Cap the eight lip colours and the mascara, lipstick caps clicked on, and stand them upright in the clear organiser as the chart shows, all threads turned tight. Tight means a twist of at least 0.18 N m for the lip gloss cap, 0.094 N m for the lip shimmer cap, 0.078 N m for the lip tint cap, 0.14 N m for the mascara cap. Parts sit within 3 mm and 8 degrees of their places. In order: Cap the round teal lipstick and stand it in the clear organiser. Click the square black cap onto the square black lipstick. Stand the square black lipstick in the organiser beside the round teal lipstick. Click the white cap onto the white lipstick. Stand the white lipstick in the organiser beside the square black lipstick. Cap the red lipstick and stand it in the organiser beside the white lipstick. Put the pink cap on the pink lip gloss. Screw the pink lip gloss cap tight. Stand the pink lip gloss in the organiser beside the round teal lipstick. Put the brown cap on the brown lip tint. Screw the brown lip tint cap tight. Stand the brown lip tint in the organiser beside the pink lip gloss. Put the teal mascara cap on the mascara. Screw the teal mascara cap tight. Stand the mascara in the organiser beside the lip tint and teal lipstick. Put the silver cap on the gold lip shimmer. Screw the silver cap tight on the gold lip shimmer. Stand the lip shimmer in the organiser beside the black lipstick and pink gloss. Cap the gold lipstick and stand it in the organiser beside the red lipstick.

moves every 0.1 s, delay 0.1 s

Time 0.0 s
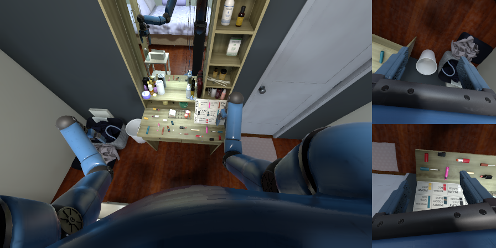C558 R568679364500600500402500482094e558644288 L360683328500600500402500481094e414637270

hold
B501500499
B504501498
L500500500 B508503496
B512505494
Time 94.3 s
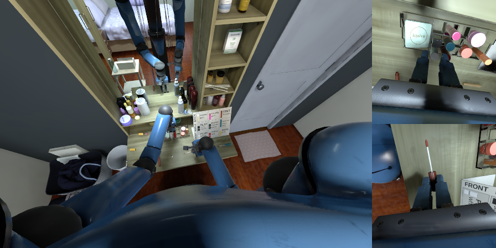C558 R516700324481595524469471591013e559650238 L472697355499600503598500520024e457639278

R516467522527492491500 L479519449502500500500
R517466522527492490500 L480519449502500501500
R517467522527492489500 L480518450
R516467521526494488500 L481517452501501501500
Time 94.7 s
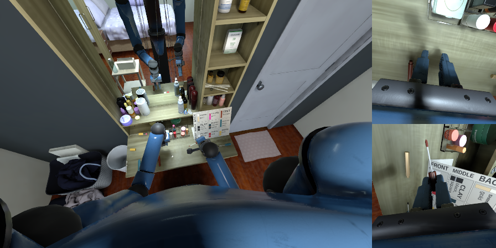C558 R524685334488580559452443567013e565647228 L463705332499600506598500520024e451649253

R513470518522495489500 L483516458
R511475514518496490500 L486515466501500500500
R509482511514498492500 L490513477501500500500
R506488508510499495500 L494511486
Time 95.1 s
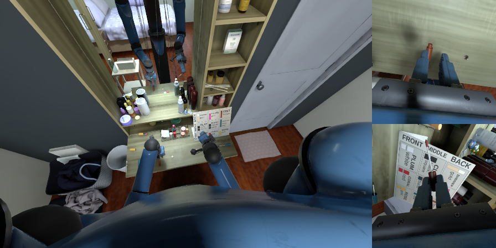C558 R530673341494559580438435544013e568645223 L456712315499600508598500520024e447651233

R503494504505499498500 L497506493
hold
R501500500
hold
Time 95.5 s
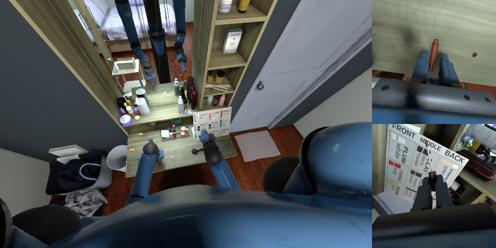C558 R531671343495554584436434538013e568644221 L455714312498600508598500519024e446651228

hold
L500505500
L500511500501500501500
L500513500
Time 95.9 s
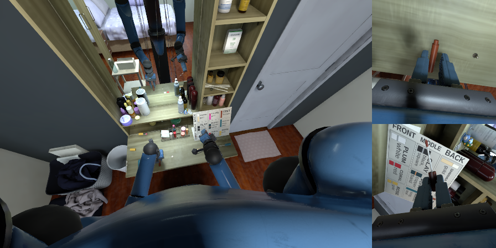C558 R531671343495554584436434538013e568644221 L455716312498600508598500520024e446651228

L500512500
L500509500
L500506500
L500504500
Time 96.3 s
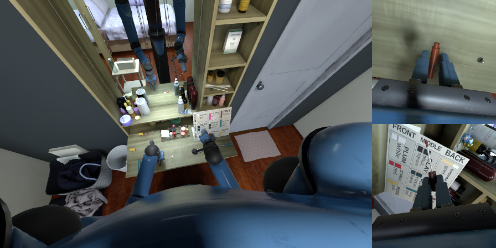C558 R531671343495554584436434539013e568644221 L455721312498600509598501520024e446651229

L500501500
hold
L500499500500499500476
hold
L500500500
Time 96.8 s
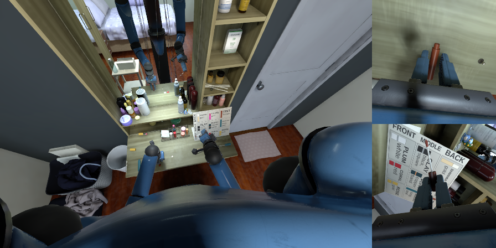C558 R531671343495554584436434538013e568644221 L455721312497600509598501520024e446651229

hold
hold
hold
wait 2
L500490500
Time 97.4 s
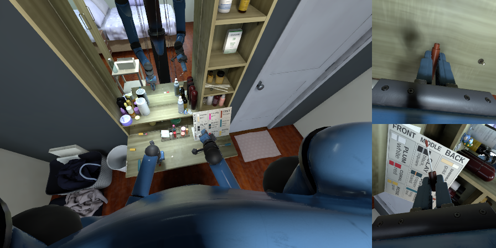C558 R531671343495554584436434538013e568644221 L455721312497600509598501520013e446651229

L501480500500499499500
L504478500499492497500
L508480502498484496500
L511485505497476494500
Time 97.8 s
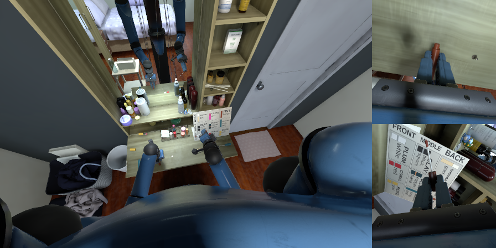C558 R531671343495554584436434538013e568644221 L456714312499600508597499526013e446651228

L513491506495471493500
L513494506494470493500
L514495506494470493500
L514495506494469493500
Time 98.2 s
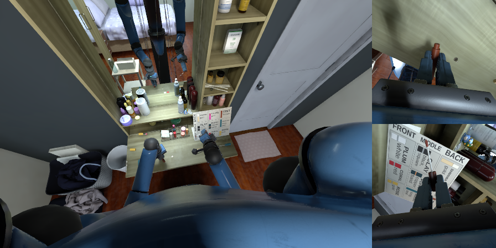C558 R531671342495554584436434539013e568644221 L461710315506600503578493562013e447651234

L513495506493469494500
L513494506492469495500
L514494506492469495500
L514495506491470495500
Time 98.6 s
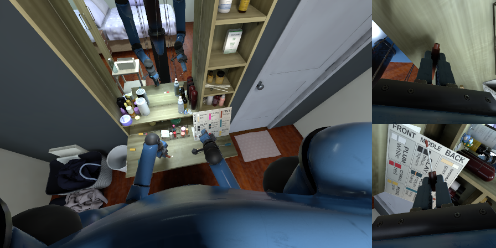C558 R531671343495554584436434538013e568644221 L467707317515599498539496592013e448651240

L514495506490470495500
L513494506490470496500
L513494506489470497500
L514495506488470497500
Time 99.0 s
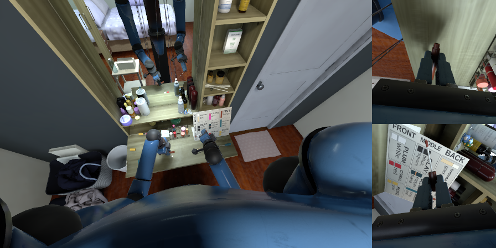C558 R531671343495554584436434539013e568644221 L473705320525597493494509599013e449651245

L514495506487471497500
L513494505487471498500
L513494506486471498500
L513494506486471498500
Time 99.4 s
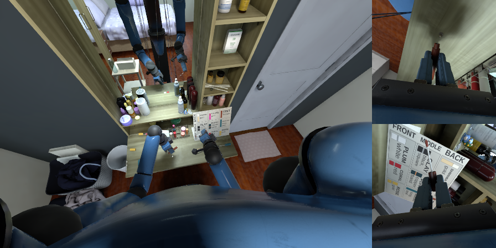C558 R531671343495554584436434539013e568644221 L479703323533594487452528583013e449650251

L513494506485472499500
L514494506484472499500
L514494506484472500500
L513494506483473501500
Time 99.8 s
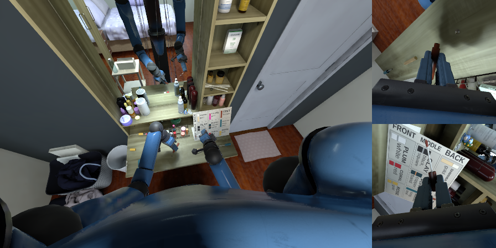C558 R531671343495554584436434539013e568644221 L485700326542589482424545546013e450648257

L513494506482473500500
L513494506482473501500
L513494506481474501500
L513494506480475501500
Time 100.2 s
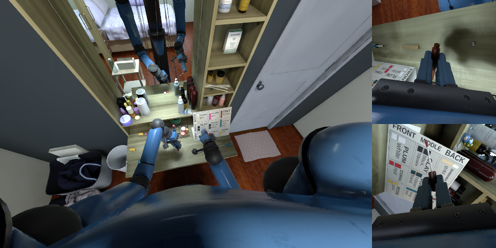C558 R531671343495554584436434539013e568644221 L491698328549584478413550498013e451647262

L513493506480475502500
L513493506480475503500
L514494506479476503500
L514494505478477503500
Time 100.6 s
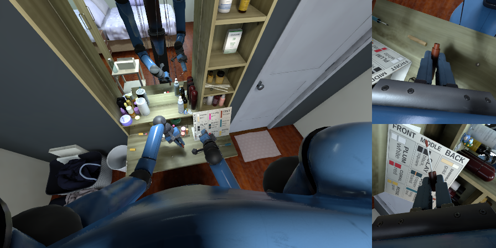C558 R531671342495554584436434539013e568644221 L497695331556578473422539451013e452644268

L513493506478477504500
L513494507478477504500
L513494506477478504500
L512493506477479504500
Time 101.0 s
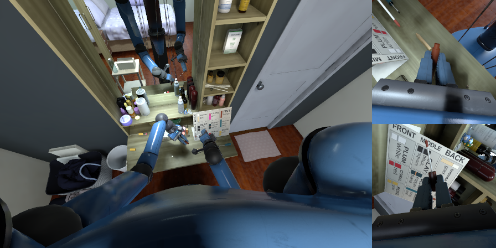C558 R531671343495554584436434539013e568644221 L503692334563571468444512418013e454642274

L512493506477480505500
L512494506478482505500
L510495505481485504500
L507496503486489503500
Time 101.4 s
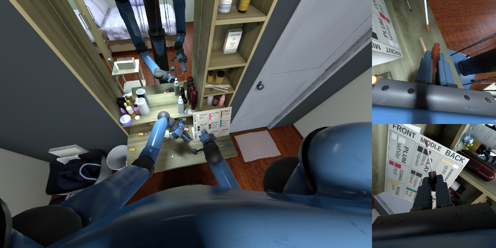C558 R531671343495554584436434539013e568644221 L509690336568564464472478407013e455638280

L505497502491492502500
L502499501495496501500
hold
hold
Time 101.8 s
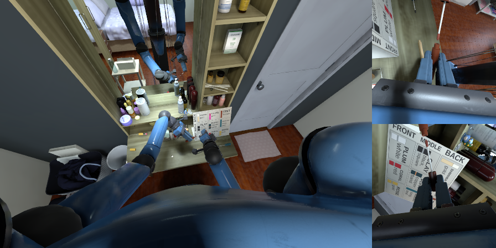C558 R531671343495554584436434539013e568644221 L511689338571560463485462409013e456637282

hold
R499500500500501500500
R498501499
R497502499
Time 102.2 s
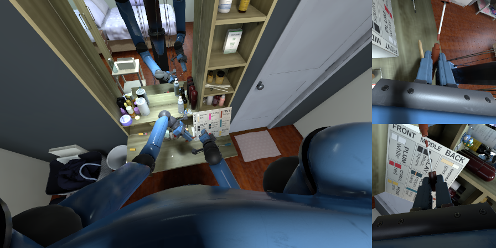C558 R531671342495554584436434539013e568644221 L511689338571560463485462409013e456636282

R497503499
R496503499
R495503499
hold
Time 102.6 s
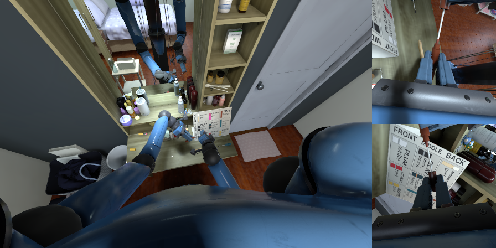C558 R529672342496554584436434539013e569644222 L511689338571560463484462409013e456636282

R499501500
hold
hold
R496503499501500500500
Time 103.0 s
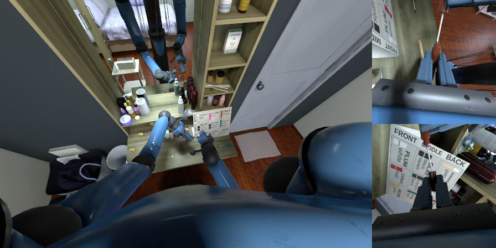C558 R528673342496554584436434539013e570645223 L511689338571560463484462409013e456636282

R492506498
R489509497
R487510497
R487510497
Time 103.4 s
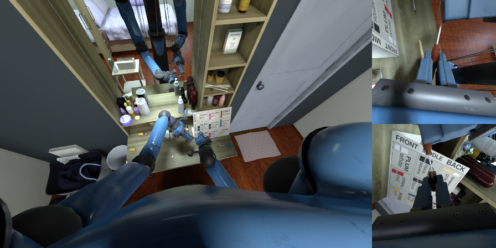C558 R525676341496553585436434539013e571645225 L511689338571560463484462409013e456636282

R489509497
R493506498
R496503499500500500510
R498502499500500500509
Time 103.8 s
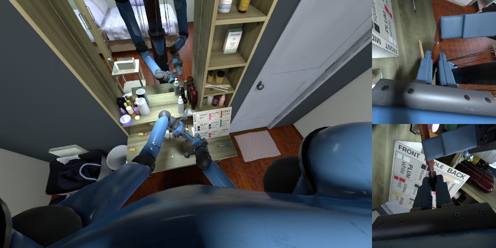C558 R521679340496553585436434538013e573646228 L511689338571560463484462409013e456636282

hold
hold
R500500500499499500500
R499501500497493503500
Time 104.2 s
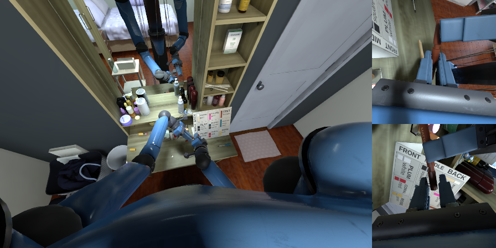C558 R520680340495553584436434538022e573646228 L511689338571560463484462409013e456636282

R499502500494486506500
R500501499494484507500
R500499500494484506500
R499499500494484506500
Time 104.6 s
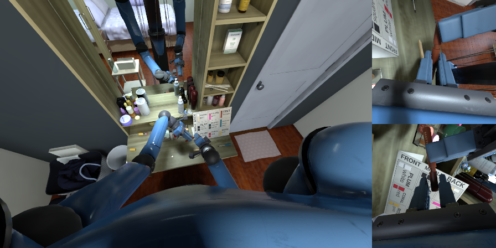C558 R520680340475559577435431531022e568645222 L511689338571560463484462409013e456636282

R498499500493482506500
R498500500492479506500
R498500500491476507500
R498499500490473507500
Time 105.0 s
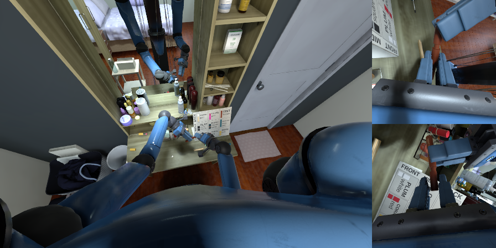C558 R520680340450563559434428520022e556647224 L511689338571560463484462409013e456636283

R499499500490472506500
R499500499490472504500 L501500500
R499500499490473502500
R500499499490474501500
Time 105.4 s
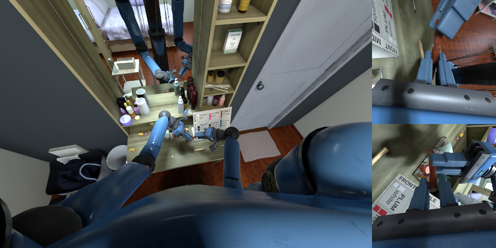C558 R520680340427564523435424503022e552651245 L511689338571560463485462409013e456636282

R500499499490476501500
R500499499492479500500
R500499499495486499500
R500499499498494499478
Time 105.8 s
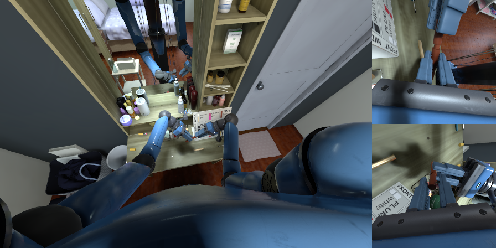C558 R520680340424564489436423491022e555651266 L511689337571560463485462409013e456636282

hold
hold
hold
hold
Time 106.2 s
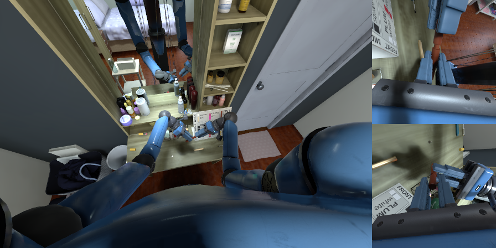C558 R520680340425565486436424490014e555650269 L511689338571560463484462409013e456636283

hold
hold
hold
R499501499517485503500
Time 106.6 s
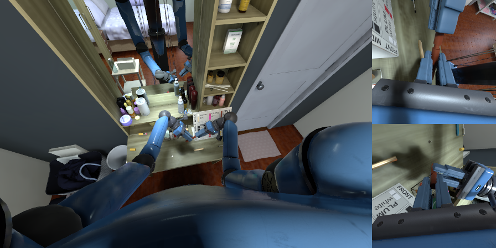C558 R520680340425565487436424490013e555650269 L511689337571560463484462409013e456636282

R499501499534470507500
R499501500539466508500
R499500500540466508500 L499499500
R499500500541465507500 L499499499
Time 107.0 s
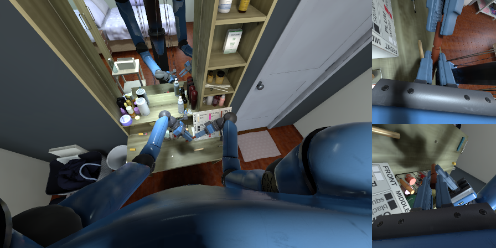C558 R519680340424564486460438432013e555650269 L511689338571560463484462409013e456636282

R500500499541465507500 L500500498
R500500500540466508500 L501500499
R500500500540466508500 L501501500
R500499500541466507500 L501500501
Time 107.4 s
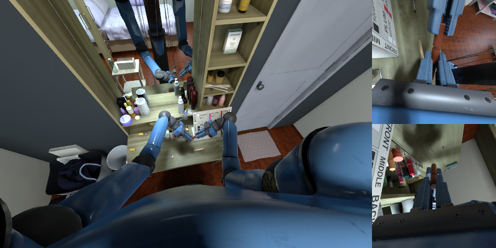C558 R519680340424564485512491401013e555650269 L511689337571560463485462409013e456637282

R500499500541465508500 L500499502
R500500500540465508500 L499499501
R500500500540466508500 L499498499
R500500499540465508500 L501498499
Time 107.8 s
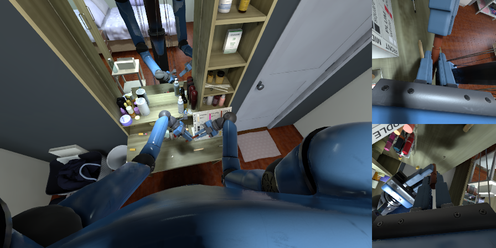C558 R519680340425564485556550434013e555650269 L511689338571560463484462409013e456636283

R500500499538468507500 L503498500
R500500500524480504500
R500500500
L501499499
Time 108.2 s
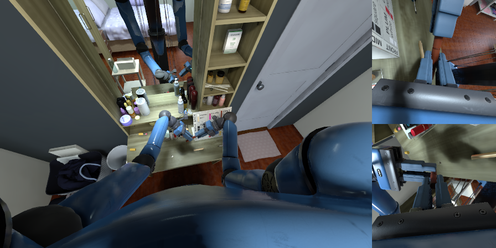C558 R519680340425565485566573485013e555650269 L512688338571561464485462408013e456637282

hold
R499500500498502499500
R499500500483514497500
R499500500467528494500
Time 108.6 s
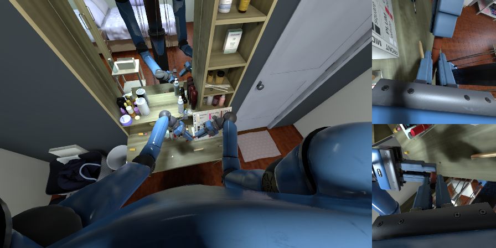C558 R520680340425565485566572479013e555650269 L512688338571560463485462409013e456637282

R499500500461534492500
R499500500459535492500
R499501500459535492500
R500501500459535492500
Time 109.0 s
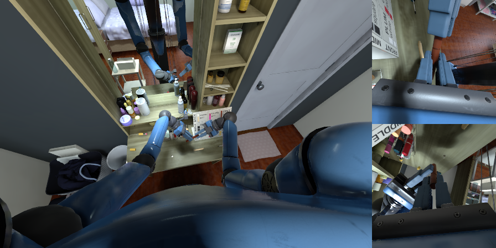C558 R519680340425564485544533417013e555650269 L512688338571560463485462409013e456636282

R500500500459535492500
R499500500459535492500
R499500500460535492500
R499500500460535492500
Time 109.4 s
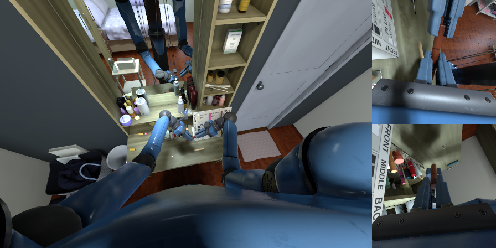C558 R519680340424564486494471404013e555650269 L512688338571560463485462409013e456636282

R500500499459535492500
R500501499459535492500
R500501500460534493500
R500500500460534493500
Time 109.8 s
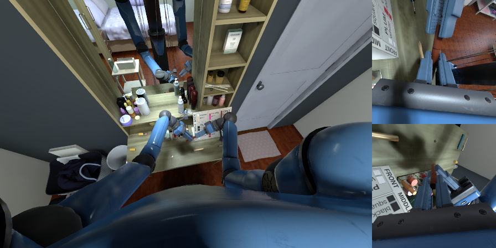C558 R519680340425564486447428455013e555650269 L512688338571560463484462409013e456636282

R499500500460535492500
R499500499459535492500
R499500499459535492500
R500500499460535492500
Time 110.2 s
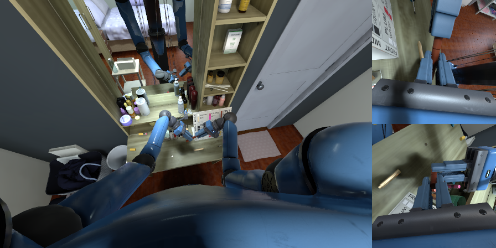C558 R519680340425565487435432534013e555650268 L512688338571560463484462409013e456636282

R500500499460534493500
R500500500460534493500
R499500500459535492500
R499500500459535492500
